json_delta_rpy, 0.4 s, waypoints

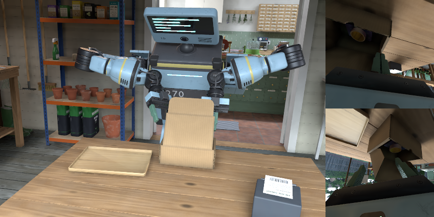R 481 -39 145, 65 39 -65, -68 69 -27, 85. L 480 151 129, 57 0 -82, -3 100 -2, 2. Camera 1634 141 513, -95 -16 -26, -17 98 3

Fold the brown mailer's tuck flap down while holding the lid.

{"right": {"position": {"x": 4.9, "y": -4.6, "z": 2.1}, "rotation": {"roll": -6.8, "pitch": -7.9, "yaw": 23.5}}, "left": {"position": {"x": 0.8, "y": 0.2, "z": -0.9}, "rotation": {"roll": -0.1, "pitch": 0.1, "yaw": 0.0}, "grip": 0.00}}
